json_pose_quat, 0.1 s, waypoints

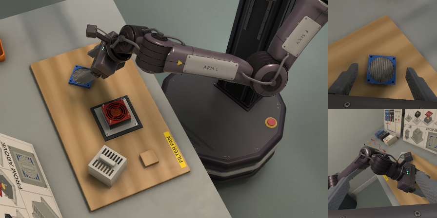R 383 -221 342, 53 79 -31, 67 -62 -41, 110. L 533 -155 75, 30 -54 -79, -87 -49 0, 78. Base. Camera 1061 514 1276, -41 -31 -86, -69 72 7
{"right": {"position": [0.383, -0.221, 0.342], "rotation": [0.384, -0.780, -0.211, -0.446], "gripper": 0.110}, "left": {"position": [0.533, -0.155, 0.075], "rotation": [0.166, 0.816, -0.478, 0.281], "gripper": 0.078}, "base": [0.000, 0.000, 0.000]}

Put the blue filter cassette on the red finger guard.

{"left": {"position": [0.541, -0.169, 0.038], "rotation": [0.166, 0.816, -0.478, 0.280]}, "base": [-0.001, 0.000, 0.000]}
